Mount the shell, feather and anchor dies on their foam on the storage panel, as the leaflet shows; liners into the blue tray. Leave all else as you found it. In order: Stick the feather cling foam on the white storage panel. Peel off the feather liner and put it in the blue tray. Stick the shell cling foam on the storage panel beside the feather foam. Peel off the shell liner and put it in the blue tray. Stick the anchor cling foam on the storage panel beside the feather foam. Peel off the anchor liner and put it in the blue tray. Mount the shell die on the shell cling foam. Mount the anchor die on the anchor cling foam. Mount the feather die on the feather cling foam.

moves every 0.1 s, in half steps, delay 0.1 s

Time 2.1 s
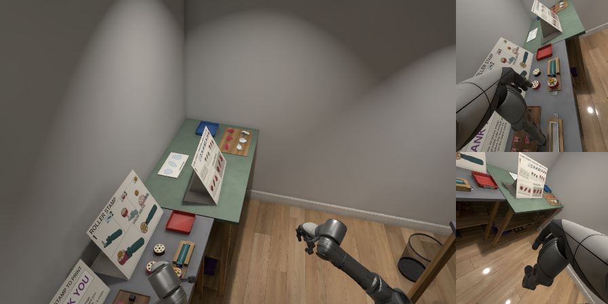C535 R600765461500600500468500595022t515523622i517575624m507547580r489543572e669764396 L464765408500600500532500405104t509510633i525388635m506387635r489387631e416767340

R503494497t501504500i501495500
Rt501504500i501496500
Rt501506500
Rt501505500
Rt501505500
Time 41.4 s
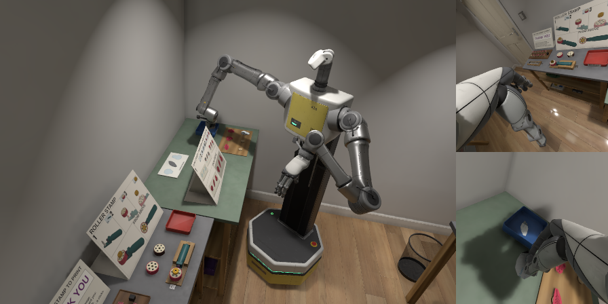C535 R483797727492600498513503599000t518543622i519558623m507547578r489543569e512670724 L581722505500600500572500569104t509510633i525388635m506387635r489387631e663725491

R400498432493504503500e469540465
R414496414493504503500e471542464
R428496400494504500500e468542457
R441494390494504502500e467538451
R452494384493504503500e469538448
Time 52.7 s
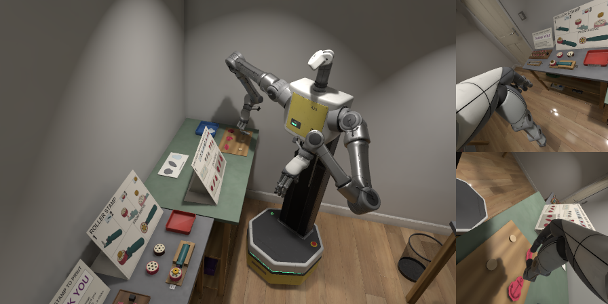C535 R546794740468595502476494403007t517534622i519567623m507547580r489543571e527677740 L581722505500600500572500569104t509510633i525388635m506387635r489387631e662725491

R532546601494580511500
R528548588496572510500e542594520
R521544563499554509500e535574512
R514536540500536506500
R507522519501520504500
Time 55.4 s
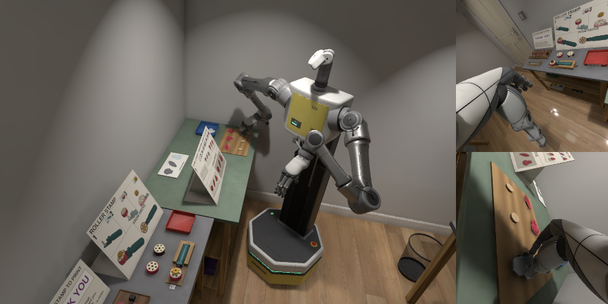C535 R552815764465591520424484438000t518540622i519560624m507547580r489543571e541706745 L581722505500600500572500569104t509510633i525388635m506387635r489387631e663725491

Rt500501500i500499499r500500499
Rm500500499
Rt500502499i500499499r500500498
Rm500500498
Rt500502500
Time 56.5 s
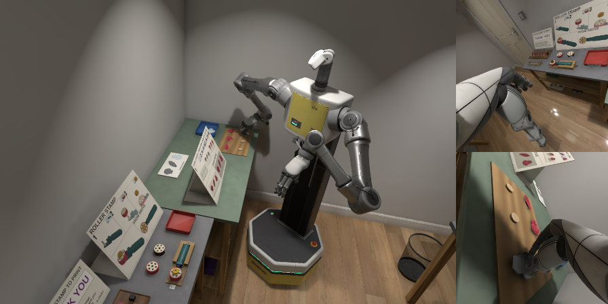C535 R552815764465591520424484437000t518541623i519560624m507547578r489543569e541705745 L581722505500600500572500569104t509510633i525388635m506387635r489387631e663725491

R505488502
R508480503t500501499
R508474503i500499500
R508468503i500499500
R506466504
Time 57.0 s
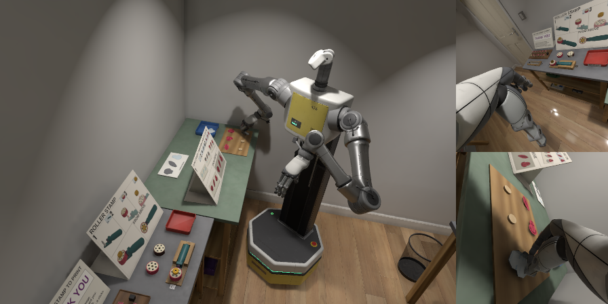C535 R553811764465591520424484438000t518542622i519559623m507547578r489543569e540702746 L581722505500600500572500569104t509510633i525388635m506387635r489387631e663725491

R505464502t500500501m500500503r500500502
R502472499t500503501i500497501
Rt500504500i500497500
Rt500502499i500499499m500501500
Rt500502499i500498499m500500499r500500499
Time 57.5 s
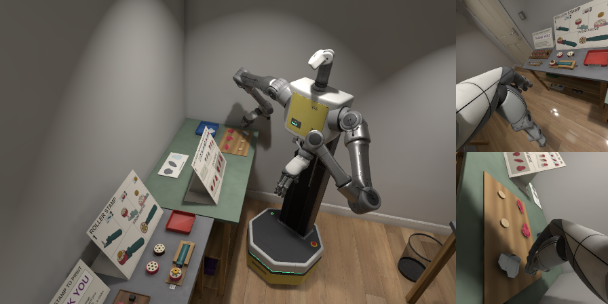C535 R553805764465591520424484438000t518544622i519557624m507547580r489543571e539698746 L581722505500600500572500569104t509510633i525388635m506387635r489387631e663725491

Rm500500498
Rr500500498
hold
R501498497
R499490486499500498500t500499500i500501500
R495484470499502496500t499495500i499506500m499500501r500500502
R487476456494506491500t499492500i499509500m499500502
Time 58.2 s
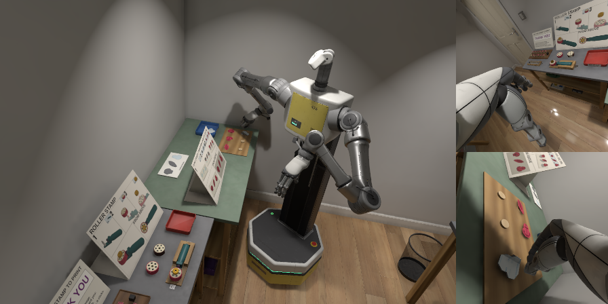C535 R553804763465592520423484438000t518543622i519557624m507547578r489543569e538697746 L581722505500600500572500569104t509510633i525388635m506387635r489387631e663725491

R482476455493508488500t499493500r500500502
R488494498493508488500
R498520544494506490500
R507532555494504491500
R506528536496502495500
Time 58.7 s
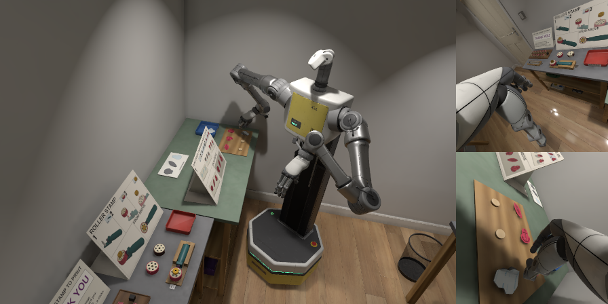C535 R550803760475595517419489443005t517535622i519566624m506547580r489543571e534691744 L581723504500600500572500569104t509510633i525388635m506387635r489387631e663725491

R503516514
R503504501
hold
hold
R504512499
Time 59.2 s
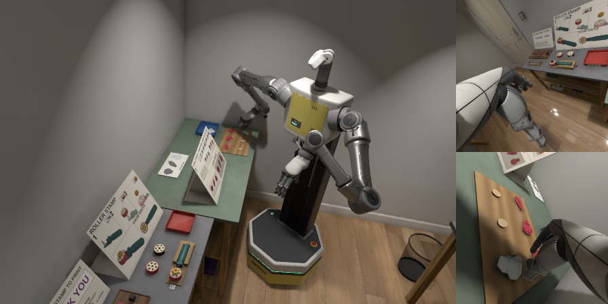C535 R551807765477596515418490444006t517535622i519566624m506547580r489543571e536694745 L581722505500600500572500570104t509510633i525388635m506387635r489387631e663725491

R507524495
R506528493
R505526496
R504524499
R504520499
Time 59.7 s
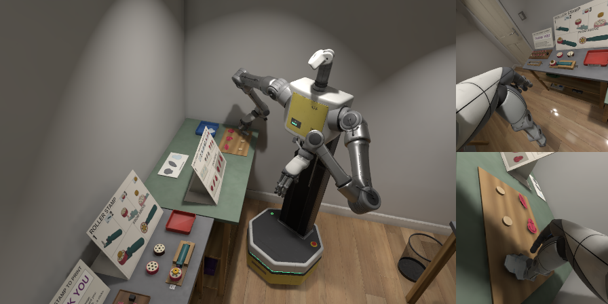C535 R551812764477596515418489444006t517535622i519566624m506547580r489543571e538698745 L581722505500600500572500569104t509510633i525388635m506387635r489387631e663725491

R502512499
hold
hold
hold
Rt500504500i500496500
Rt501505500i501494500
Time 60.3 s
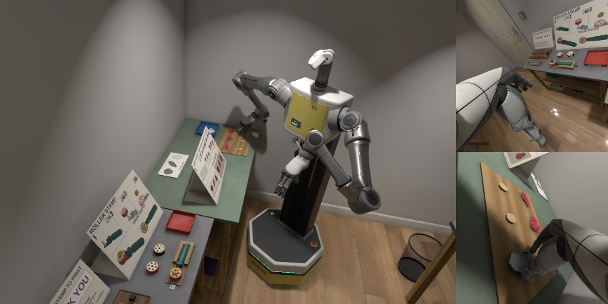C535 R551815764477596516418490444004t517536622i519565624m506547580r489543571e538701745 L581722505500600500572500569104t509510633i525388635m506387635r489387631e663725491

Rt501505500i501494500
Rt501505500i501494499
Rt501505500i500494499
Rt501502500i500498500
Rt500501499i500498499m500500499r500500499
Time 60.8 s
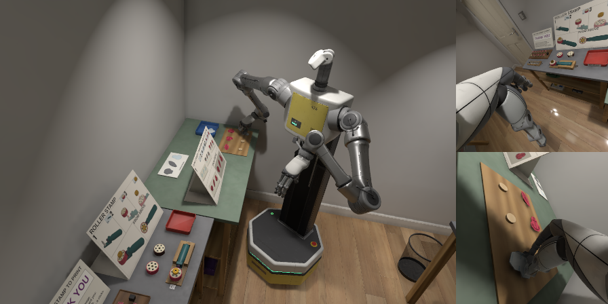C535 R551815764477596516418490444000t518542623i519559625m506547580r489543571e538701745 L581722505500600500572500569104t509510633i525388635m506387635r489387631e663725491

hold
Rm500500498r500500498
Ri500499499
hold
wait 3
R504494500
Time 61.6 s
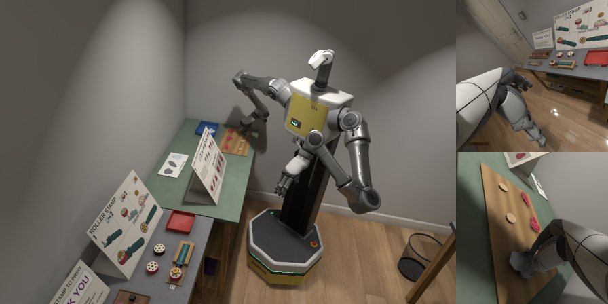C535 R551815764477596516418490444000t518541622i519559624m507547578r489543569e538701745 L581722505500600500572500569104t509510633i525388635m506387635r489387631e663725491

R504490500
R505482502
R507476502
R508470499e490484497
R507468495
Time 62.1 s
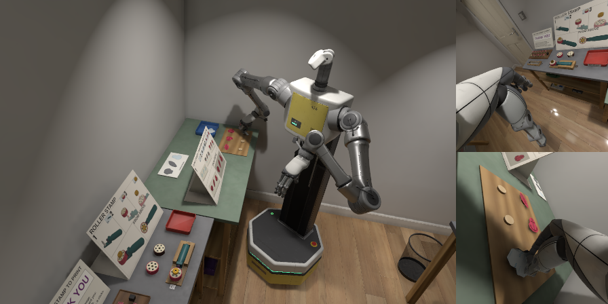C535 R552812764477596516418490444000t518542622i519558624m507547578r489543569e537698745 L581722505500600500572500569104t509510633i525388635m506387635r489387631e663725491

R501466491
R499468487
R503478490
hold
hold
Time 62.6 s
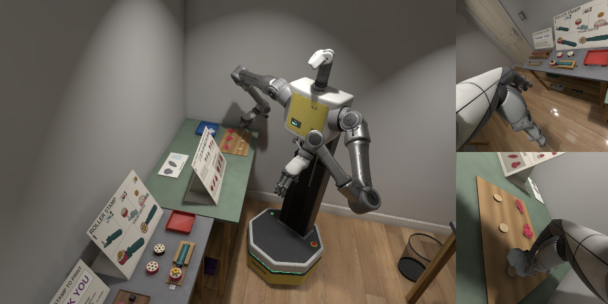C535 R552805762477596516418490444000t518542622i519558624m507547578r489543569e535693745 L581722505500600500572500569104t509510633i525388635m506387635r489387631e663725491

R502500499
hold
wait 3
R502500499
hold
hold
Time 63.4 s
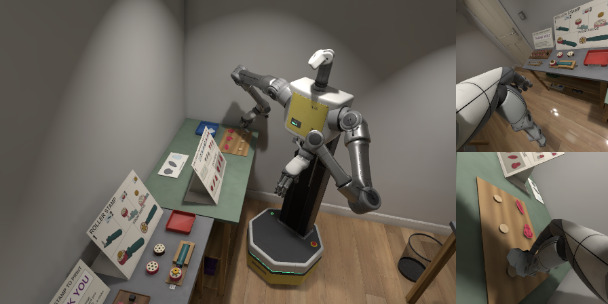C535 R552805761477596516418490444000t518542622i519558624m507547578r489543569e535693745 L581722505500600500572500569104t509510633i525388635m506387635r489387631e663725491

hold
R493480492500488500500
R482462481502472499500
R464454463506450498500
R447456442506430498500
R433472423506418498500
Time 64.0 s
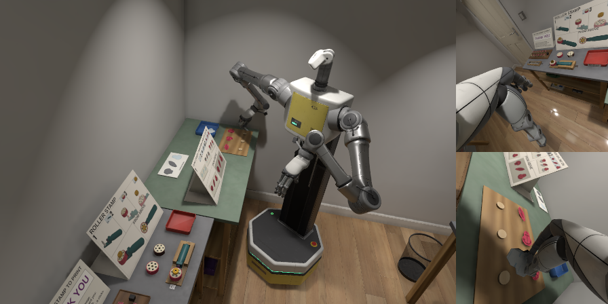C535 R548799758475596513430492429000t518542622i519558624m507547578r489543569e531685743 L581722505500600500572500570104t509510633i525388635m506387635r489387631e663725491

R430488416507414497500
R429500412507412497500
R426500411508410499500
R425502409506412500500
R424500412506412498500
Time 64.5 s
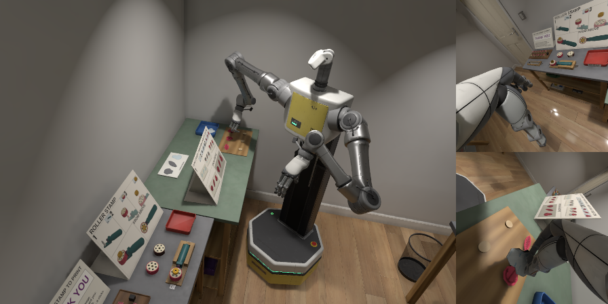C535 R528797734472596499505500400000t518542622i519558624m507547578r489543569e522665734 L581722505500600500572500569104t509510633i525388635m506387635r489387631e663725491

R420500413508412499500
R418500418507412502500
R413500423505412502500
R411500428505410502500
R407498434506412504500
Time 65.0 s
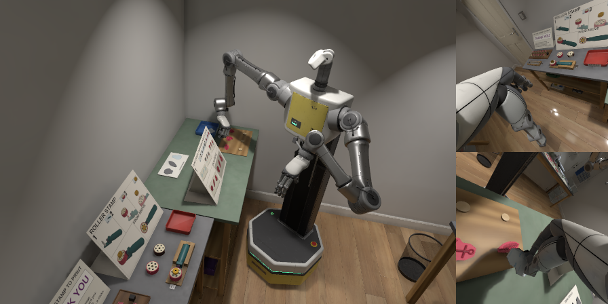C535 R507797712479596485574506433000t518542622i519558624m507547578r489543569e518665730 L581722505500600500572500570104t509510633i525388635m506387635r489387631e663725491

R402496438505412507500
R396496444505412507500e451550453
R393494448503412507500e448554445
R391492447503412507500e448554439
R392494450504414509500e449554432
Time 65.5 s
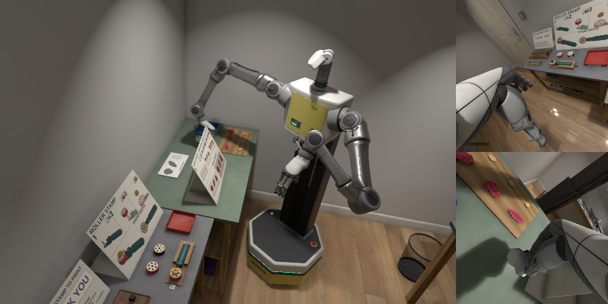C535 R481797697489596474599513505000t518542622i519558624m507547578r489543569e507677720 L581722505500600500572500569104t509510633i525388635m506387635r489387631e663725491

R391494448502412510500e447550422
R391496448502412510500e452546416
R396508449502414510500e453550409
R405526451502416510500
R424550461501426508500
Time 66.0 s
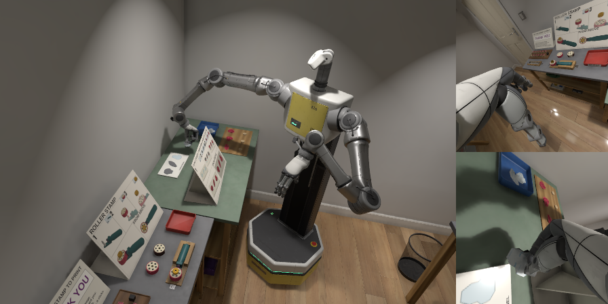C535 R454798684503596471566519572000t518542622i519558624m507547578r489543569e496689699 L581722505500600500572500570104t509510633i525388635m506387635r489387631e663725491

R446566472498438507500
R466566484498454505500
R481550490500468504500
R493526494501484504500
R501508497
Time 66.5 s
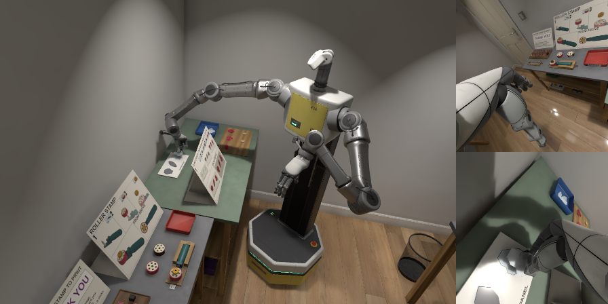C535 R443812679513596473529522593000t518542622i519558624m507547578r489543569e494703687 L581722505500600500572500569104t509510633i525388635m506387635r489387631e663725491

hold
R502498499
hold
hold
hold
